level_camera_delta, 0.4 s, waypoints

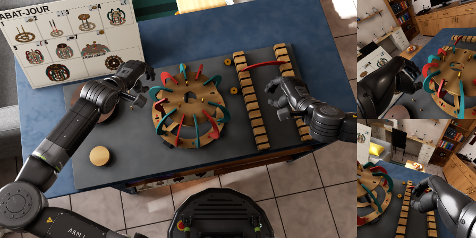R 265 944 332, -35 93 13, 2 -13 99, 16, tips 15 31 124, 24 62 126, 6 62 126, -10 40 66, -21 39 60. L -101 961 380, 30 95 5, -29 14 -95, 18, tips 15 -30 124, 24 -64 125, 6 -63 126, -10 -40 65, -21 -39 59. Base. Camera 1165, -1 96 27, 100 1 0

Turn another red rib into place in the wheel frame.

R500500500500500500501t500500500i500500500m500500500r500500500l500501499 L491510457499457462501t500500500i500501500m500500500r500500500l500500500 B500500500
